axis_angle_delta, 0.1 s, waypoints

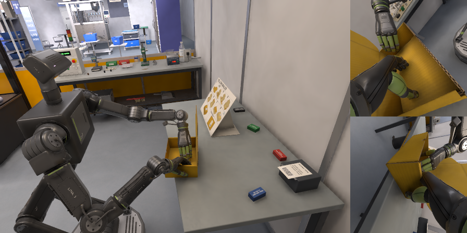R 546 -118 808, 63 -11 -77, 19 98 1, 6, tips 14 49 123, 22 69 125, 4 70 124, -12 69 121, -28 74 109. L 567 57 796, 11 -2 -99, 20 98 0, 81, tips 14 1 124, 20 -97 124, 4 -94 125, -12 -95 122, -27 -92 108. Base. Camera 453 -844 1530, 8 88 -47, 99 -13 -8

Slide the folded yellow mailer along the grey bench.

right position: 0.0 0.0 -2.0; rotation: -0.96 0.25 -0.13 1.3; gripper: 0.0; thumb: 0.1 0.9 -0.3; index: 0.0 -0.2 0.0; middle: 0.0 -0.2 0.1; ring: 0.0 -0.3 -0.1; little: 0.0 -0.1 0.0
left position: -0.3 0.4 -1.6; rotation: 0.97 0.24 0.10 2.2; gripper: 7.9; thumb: 0.1 -0.2 0.0; index: 0.1 0.4 0.1; middle: 0.1 0.0 0.0; ring: 0.0 0.0 0.0; little: -0.1 -0.3 -0.1
base: 0.0 0.0 0.0
